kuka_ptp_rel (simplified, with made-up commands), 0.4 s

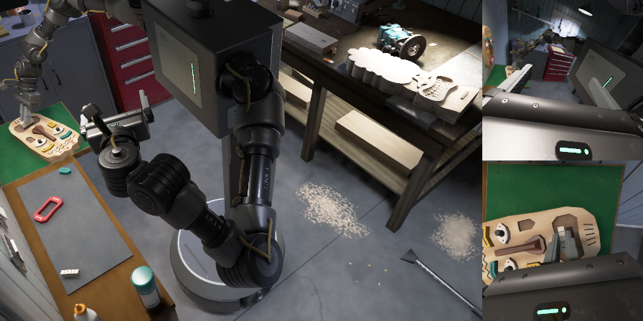R joints 76 70 -124 68 -14 17 -97, 518 -632 64, 46 16 -87, 32 -95 0, 11. L joints 56 47 -21 126 -50 47 -83, 359 131 549, -35 -94 -7, -93 34 12, 110. Torso joints 816. Base. Camera 534 790 1056, -42 -53 -74, -79 61 0

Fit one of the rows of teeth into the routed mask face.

R: PTP_REL {A1 -1.45, A2 -0.65, A3 0.21, A4 -0.98, A5 1.18, A6 0.24, A7 0.34}
R: GRIP(0.5)
